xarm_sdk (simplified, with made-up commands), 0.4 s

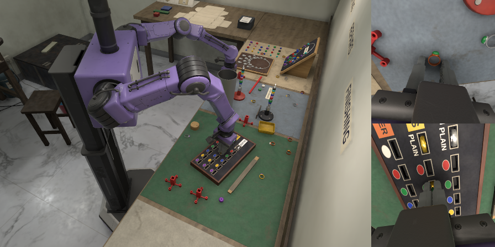R 490 -132 38, 0 0 -100, 69 -72 0, 5. L 608 434 13, 0 0 -100, -77 -64 0, 30. Base. Camera 294 -843 930, 3 71 -70, 100 -5 -1
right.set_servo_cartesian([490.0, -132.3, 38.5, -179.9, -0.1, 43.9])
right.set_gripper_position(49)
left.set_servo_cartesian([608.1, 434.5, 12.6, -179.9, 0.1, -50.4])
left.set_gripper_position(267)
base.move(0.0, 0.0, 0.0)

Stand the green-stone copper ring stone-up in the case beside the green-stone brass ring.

right.set_servo_cartesian([490.2, -132.2, 37.8, -179.9, -0.1, 43.9])
right.set_gripper_position(3)
left.set_servo_cartesian([608.5, 434.3, 12.5, -179.9, 0.1, -50.4])
left.set_gripper_position(0)
base.move(-0.3, 0.0, 0.0)
